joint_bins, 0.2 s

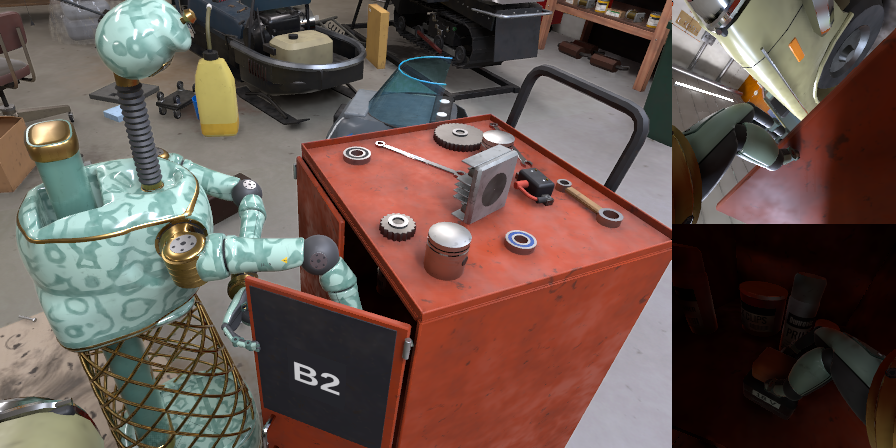R joints 98 23 -26 81 -64 60 79, 448 -307 631, 16 54 -82, 97 -22 4, 35, tips 13 17 104, 17 67 109, 3 63 106. L joints 73 -24 72 90 -73 13 -122, 146 -319 813, 29 -96 0, 96 29 0, 7, tips 12 -27 104, 18 -46 106, 5 -47 105. Torso joints 501. Camera -5 -886 1502, 38 71 -59, 89 -46 2

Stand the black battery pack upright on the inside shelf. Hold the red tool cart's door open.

108 129 137 101 133 120 135 64 128 128 128 128 128 128 128 128 128 128 128 128 128 128 128 128 0 128 128 128 128 128 128 128 128 128 128
